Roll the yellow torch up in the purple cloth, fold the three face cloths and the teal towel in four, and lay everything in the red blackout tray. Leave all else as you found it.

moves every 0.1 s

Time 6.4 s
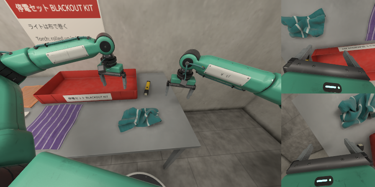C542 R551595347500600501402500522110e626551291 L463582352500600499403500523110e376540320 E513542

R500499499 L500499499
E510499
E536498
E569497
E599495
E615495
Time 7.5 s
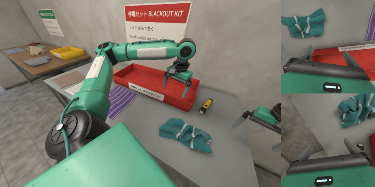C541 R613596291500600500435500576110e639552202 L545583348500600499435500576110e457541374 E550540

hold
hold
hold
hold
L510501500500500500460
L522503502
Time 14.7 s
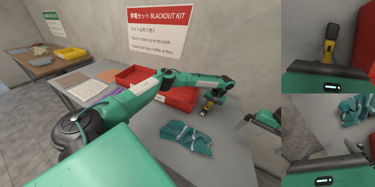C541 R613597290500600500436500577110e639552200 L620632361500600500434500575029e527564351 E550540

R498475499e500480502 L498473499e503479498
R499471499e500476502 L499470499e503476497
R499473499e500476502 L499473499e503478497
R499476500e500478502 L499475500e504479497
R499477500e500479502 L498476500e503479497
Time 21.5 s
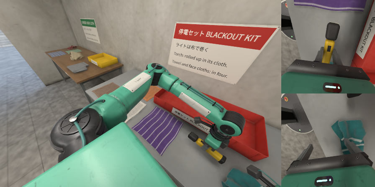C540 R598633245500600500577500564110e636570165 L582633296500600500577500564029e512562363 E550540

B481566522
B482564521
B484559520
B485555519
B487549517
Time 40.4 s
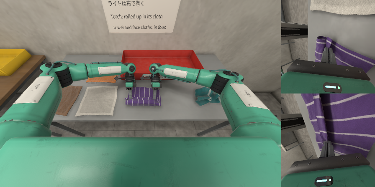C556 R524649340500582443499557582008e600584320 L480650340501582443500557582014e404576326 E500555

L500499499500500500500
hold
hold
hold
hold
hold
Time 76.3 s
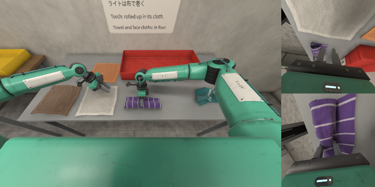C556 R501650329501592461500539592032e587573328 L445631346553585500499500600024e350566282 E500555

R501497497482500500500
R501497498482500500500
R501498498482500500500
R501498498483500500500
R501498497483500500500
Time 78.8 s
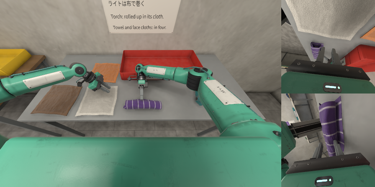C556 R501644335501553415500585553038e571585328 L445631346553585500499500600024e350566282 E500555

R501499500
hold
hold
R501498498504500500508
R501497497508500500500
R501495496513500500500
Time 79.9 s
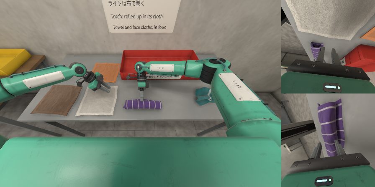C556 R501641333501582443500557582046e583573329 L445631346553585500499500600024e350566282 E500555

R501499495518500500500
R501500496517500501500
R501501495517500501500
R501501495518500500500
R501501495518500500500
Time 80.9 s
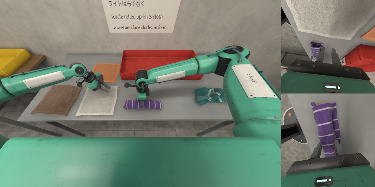C556 R501642330500600497499503600046e590560329 L445631346553585500499500600024e350566282 E500555

R501500498505500500500
hold
hold
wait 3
R502500499
hold
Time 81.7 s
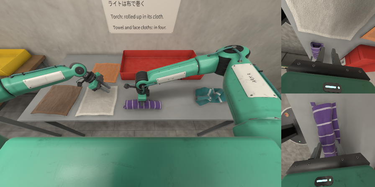C556 R501642330500600500499500600046e590559329 L445631346553585500499500600024e350566282 E500555

hold
hold
R500502499
R501505498
R501508498
R501510498
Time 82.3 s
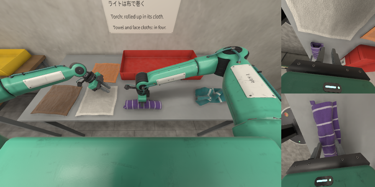C556 R501644329500600500499500600046e590561329 L445631346553585500499500600024e350566282 E500555

R501511498
R501511499
R501510499
R501509499
R501507499
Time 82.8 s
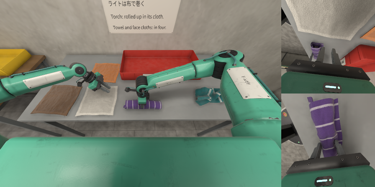C556 R501650329500600500499500600046e589564329 L445631346553585500499500600024e350566282 E500555

R500505499
hold
hold
R501499499
hold
R501499499500500500495
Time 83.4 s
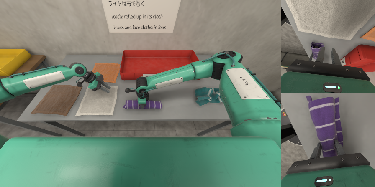C556 R501652329500600500499500600046e589565329 L445631346553585500499500600024e350566282 E500555

hold
R501499499500500500495
hold
R501499499500500500495
hold
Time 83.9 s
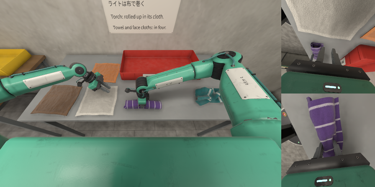C556 R501652329500600500499500600033e589565329 L445631346553585500499500600024e350566282 E500555

R501499499500500500495
hold
R501499499500500500495
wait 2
R500499499496500500500
R500499499492500500500
R501498498487500500500
R501497498484501500500
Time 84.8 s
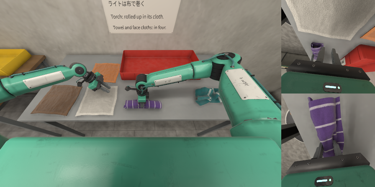C556 R501651329501599486499514599033e589567329 L445631346553585500499500600024e350566282 E500555

R501497498482501500500
R501497498482500500500
R500496497482500500500
R500496497482500500500
R500497498483500501500
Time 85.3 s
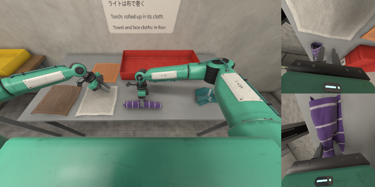C556 R501650328501590457500543590033e587573328 L445631346553585500499500600024e350566282 E500555

R501497498483500500500
R501498498482500500500
R501498498482500500500
R501498498483500500500
R501497498483500500500
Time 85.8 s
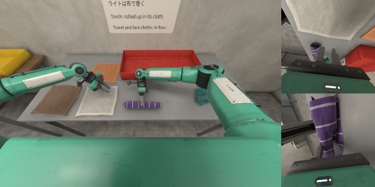C556 R501649327500570429500571570033e581581327 L445631346553585500499500600024e350566282 E500555

R501497498484500500500
R501498498486500500500
R501498498489500500500
R501498499492500500500e489505500
R501499499496500500500
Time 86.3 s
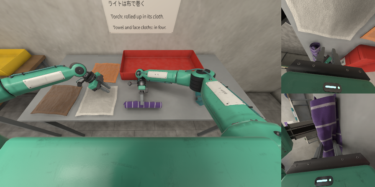C556 R501649327500554416500584554033e576587327 L445631346553585500499500600024e350566282 E500555

hold
hold
R501499499500500500500
R501499499500500500510
R501499499500500500506
R501499500
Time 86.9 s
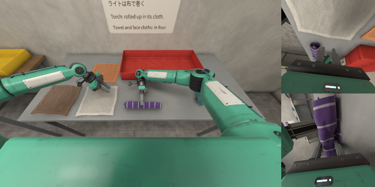C556 R501649327500553415500585553042e575587327 L445631346553585500499500600024e350566282 E500555

R501497505
R501493509
R501491512
R501491512
R500491512
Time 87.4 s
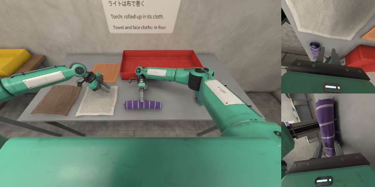C556 R501646331500553415500585553039e573585328 L445631346553585500499500600024e350566282 E500555

R500492510
R501495506
hold
hold
R501499499
hold
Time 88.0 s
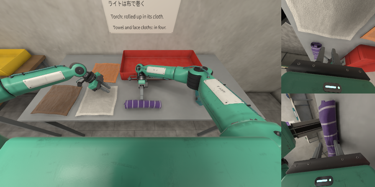C556 R501644335500553415500585553039e571584328 L445631346553585500499500600024e350566282 E500555

R501498500501500500497 L501499500500500500512
R504496504504500500500 L504500503500500502500
R509493509508500500500 L509500508500501505500
R513490516513501500500 L513500513500501508500
R516488520516501500500 L516501517501501509500
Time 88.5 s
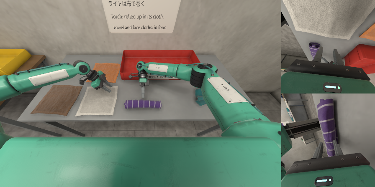C556 R504642339500562422500578562036e576579329 L448632349548588500500500600036e353566288 E500555

R517488523518501500500 L517502518501501510500
R517490523518501500500 L517501519501501510500
R517491523518501499500 L516501519500501510500e526493532
R517494523518501499500 L516501518500501510500
R517496523518501500500e517481498 L516501518501501510500
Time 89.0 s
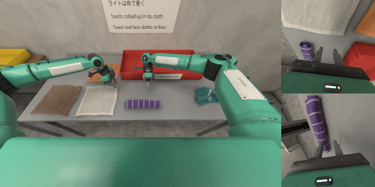C556 R512637352500584446503554584036e586567329 L456633359532595499502500600036e366563304 E500555

R517496523518501500500 L517501519501501510500
R517497523518501500500 L517501519501501510500
R517498524518501500500 L516501518500501510500
R517498524518501499500 L516501518500501510500
R517498523517501499500 L516500519501501510500
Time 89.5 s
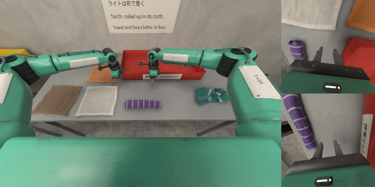C556 R521636365500597475504525597036e596560326 L464634370514599499504500600036e382561317 E500555

R516497522516501500500 L515500517501501509500
R514497519515500500500 L513500515501500508500
R511498515512500500500 L510500511501500507500
R507498510508500500500 L507499508500500505500
R504498505504501500500
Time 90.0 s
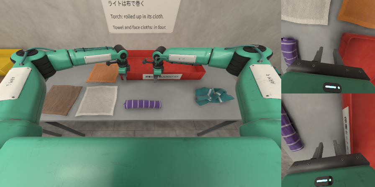C556 R527635374500600498505502600036e602556324 L470635377500600500505500600036e395560324 E500555

L501499501
hold
hold
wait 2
L499500498
R499499499
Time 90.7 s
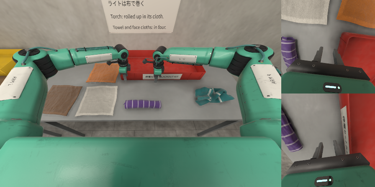C556 R527635375500600499506501600036e602556324 L470635378500600500505500600036e396560325 E500555

L499499499
hold
hold
R500499499501500500500
B500501500
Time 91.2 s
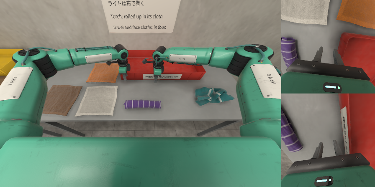C556 R527635375500600500506500600036e602556324 L470635378500600500505500600036e396560325 E500555

B500506500
B500513500
B499521500
B499527500
B499534500
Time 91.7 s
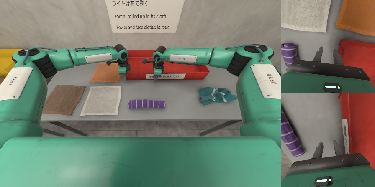C556 R527635375500600500506500600036e602556324 L470635378500600500505500600036e395560324 E500555

B500540501
B499546501
B499551500
B499557500
R499499498 B499562501
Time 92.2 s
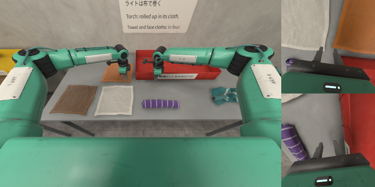C556 R527635375499600500506500600036e605556324 L470635378500600500505500600036e398560325 E500555

B498565501
B498568501
B498571501
B498573500
B498574500
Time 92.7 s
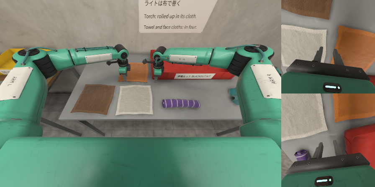C556 R527635375500600500506500600036e606556324 L470635378500600500505500600036e399560325 E500555

B499576501
B499575501
B498574501
B498574501
B498571500
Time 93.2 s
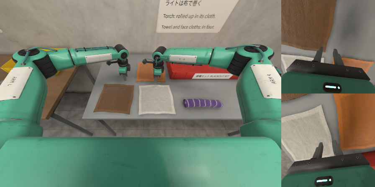C556 R527635375500600500506500600036e606556324 L470635378500600500505500600036e399560325 E500555

B499569500
B499566501
B499561501
B498556500
R502499499500500500500 B499552500
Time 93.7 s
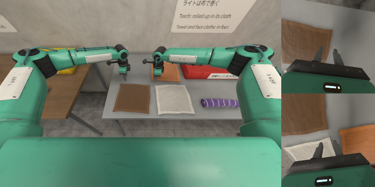C556 R527635375500600500506500600036e606556324 L470635377500600500505500600036e399560325 E500555

B499547501
R500499499 B499541501
B499535500
B499528500
B500520500
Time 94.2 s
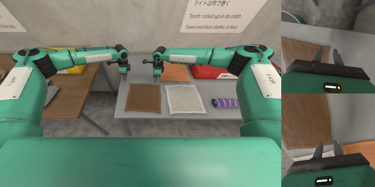C556 R527635375500600500506500600036e604556324 L470635378500600500505500600036e397560325 E500555

B500513500
L502499499 B500507500
hold
hold
hold
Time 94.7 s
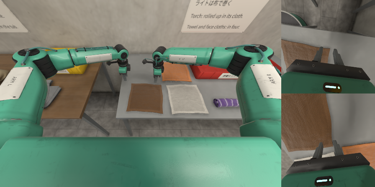C556 R527635375500600500506500600036e602556324 L470635378500600500505500600036e395560325 E500555

hold
R500499499
hold
hold
R505503499499500500500 L506503499499500500500
R511508499498500500500 L513508499498500500500
